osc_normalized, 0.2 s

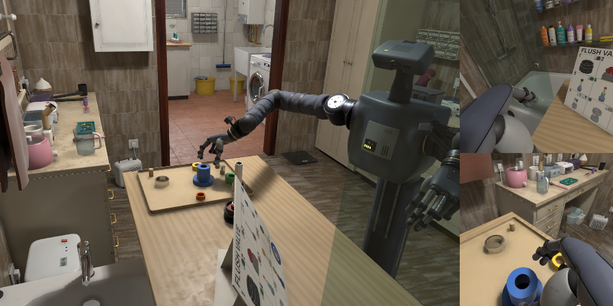R 533 -489 106, 53 11 -84, 21 -98 0, 68, tips 15 6 124, 24 88 125, 6 88 125, -10 40 66, -21 39 60. L 529 341 293, 40 -26 -88, -83 -51 -23, 92, tips 15 7 124, 23 -100 126, 6 -100 125, -10 -40 66, -21 -40 60. Base. Camera 1275 635 727, -55 -73 -40, -81 59 4

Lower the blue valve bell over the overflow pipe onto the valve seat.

[0.033, 0.005, -0.056, 0.000, 0.000, 0.000, -0.40, 0.000, 0.000, 0.000, 0.000, 0.000, 0.000, 0.000, 0.000, 0.000, 0.000, 0.000, 0.000, 0.000, 0.000, 0.000, 0.000, 0.000, 0.000, 0.000, 0.000, 0.000, -0.92, 0.000, 0.000, 0.000, 0.000, 0.000, 0.000, 0.000, 0.000, 0.000, 0.000, 0.000, 0.000, 0.000, 0.000, 0.000, 0.000, 0.000, 0.000]
